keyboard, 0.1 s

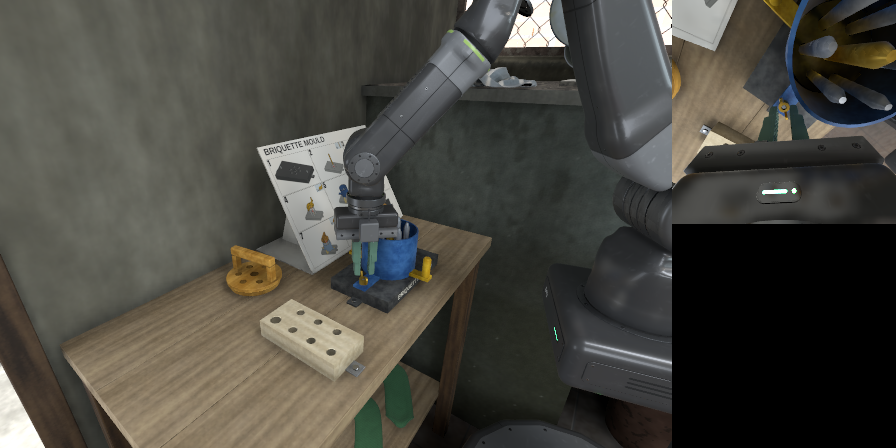R 53 352 583, 0 100 0, 100 0 10, 16. Camera 418, 0 41 91, 100 0 0

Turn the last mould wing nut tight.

> f2
